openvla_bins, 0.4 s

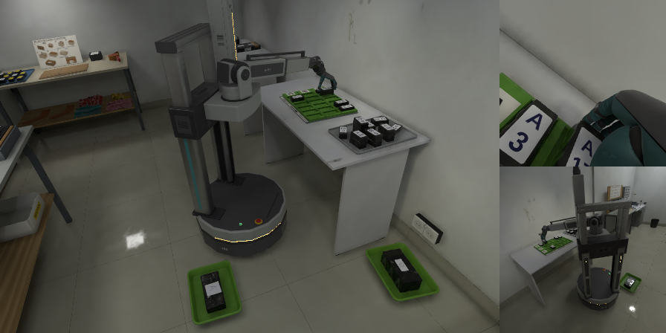R 535 -542 2110, 7 82 57, 96 -21 19, 87, tips 15 -4 122, 21 97 121, 4 97 123, -12 97 119, -28 93 103. Base. Camera 1587, -8 -82 -57

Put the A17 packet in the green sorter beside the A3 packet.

129 134 133 128 128 128 197 128 128 128 128 128 128 128 128 128 128 128 128 128 128 128 128 128 128
